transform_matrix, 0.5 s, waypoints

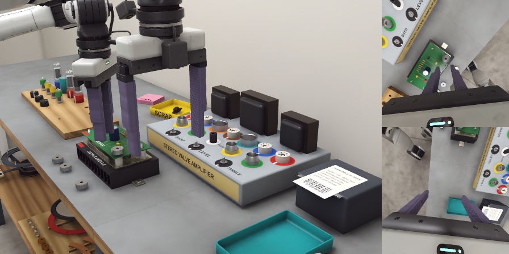R 528 -201 1016, 0 0 -100, 90 43 0, 108. L 415 51 938, 0 0 -100, -36 -93 0, 35. Camera 467 -850 1288, 14 92 -36, 99 -16 -3
right matrix: -0.428 0.904 0.004 0.528 0.904 0.428 0.000 -0.201 -0.002 0.004 -1.000 1.016; gripper: 0.108
left matrix: 0.934 -0.358 0.004 0.415 -0.358 -0.934 -0.003 0.051 0.005 0.001 -1.000 0.938; gripper: 0.035

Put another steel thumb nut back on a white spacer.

right matrix: -0.427 0.904 0.004 0.527 0.904 0.427 -0.001 -0.200 -0.003 0.004 -1.000 1.017
left matrix: 0.708 0.706 -0.001 0.323 0.706 -0.708 -0.002 0.113 -0.002 0.001 -1.000 0.928
